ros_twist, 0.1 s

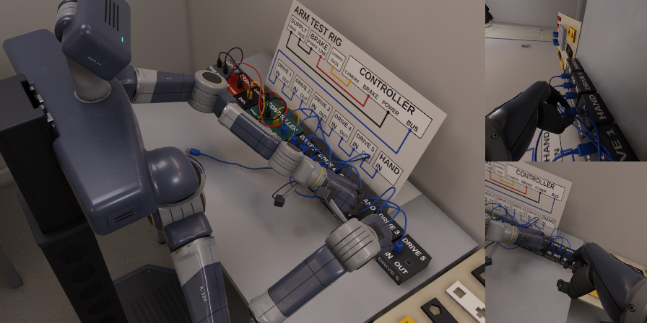R 385 -409 233, 0 34 -94, 100 1 0, 15, tips 15 26 124, 15 68 126, 6 43 74, -10 40 66, -21 39 59. L 550 -268 81, 74 -7 -67, -1 99 -11, 3, tips 16 -34 124, 17 -58 125, 7 -45 63, -10 -43 56, -22 -41 51. Base. Camera -115 -774 1117, 35 57 -74, 85 -53 0

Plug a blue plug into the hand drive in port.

right_twist: {linear: {x: 0.000, y: 0.000, z: 0.000}, angular: {x: 0.00, y: 0.00, z: 0.00}}
right_gripper: {position: 0.015}
right_thumb: {thumb_x: 0.000, thumb_y: 0.000, thumb_z: 0.000}
right_index: {index_x: 0.000, index_y: 0.000, index_z: 0.000}
right_middle: {middle_x: 0.000, middle_y: 0.000, middle_z: 0.000}
right_ring: {ring_x: 0.000, ring_y: 0.000, ring_z: 0.000}
right_little: {little_x: 0.000, little_y: 0.000, little_z: 0.000}
left_twist: {linear: {x: -0.020, y: 0.039, z: 0.001}, angular: {x: 0.00, y: 0.00, z: 0.00}}
left_gripper: {position: 0.000}
left_thumb: {thumb_x: 0.000, thumb_y: 0.000, thumb_z: 0.000}
left_index: {index_x: 0.000, index_y: 0.000, index_z: 0.000}
left_middle: {middle_x: 0.000, middle_y: 0.000, middle_z: 0.000}
left_ring: {ring_x: 0.000, ring_y: 0.000, ring_z: 0.000}
left_little: {little_x: 0.000, little_y: 0.000, little_z: 0.000}
cmd_vel: {linear: {x: 0.000, y: 0.000}, angular: {z: 0.00}}
